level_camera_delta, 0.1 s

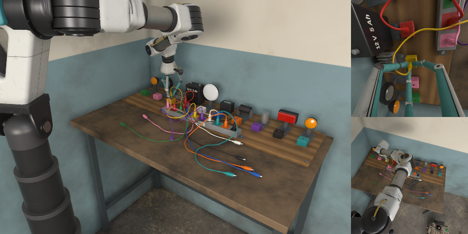R -30 550 1330, 4 97 23, -96 10 -25, 6, tips 0 -8 198, 10 8 199, -8 2 198. Base. Camera 608, -1 46 89, 100 1 0

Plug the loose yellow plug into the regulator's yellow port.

R500505498500500500501t500513495i480487491m519492492 B500500500
